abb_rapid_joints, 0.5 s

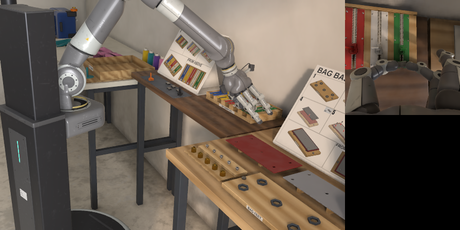R joints 38 26 -12 101 18 30 37, 537 -482 893, 40 -29 -87, -40 -91 12, 17, tips 0 -22 157, 30 94 176, 0 18 159, -30 108 170. Torso joints 620. Camera -727 -1151 1406, 72 59 -37, 65 -76 5
MoveAbsJ [37.9,26.4,-12.2,100.8,17.9,30.2,36.7], vmax, fine, tool0;
g_MoveTo 16.9;
Set_thumb [0.0,-22.4,157.0];
Set_index [30.3,94.4,175.8];
Set_middle [0.0,17.8,159.3];
Set_ring [-30.3,108.0,170.3];
Set_torso [619.9];

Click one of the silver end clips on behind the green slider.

MoveAbsJ [37.7,26.1,-12.5,100.7,17.6,30.7,36.8], vmax, fine, tool0;
g_MoveTo 15.9;
Set_thumb [0.0,-23.5,157.7];
Set_middle [0.0,18.1,159.9];
Set_ring [-30.3,108.2,170.3];
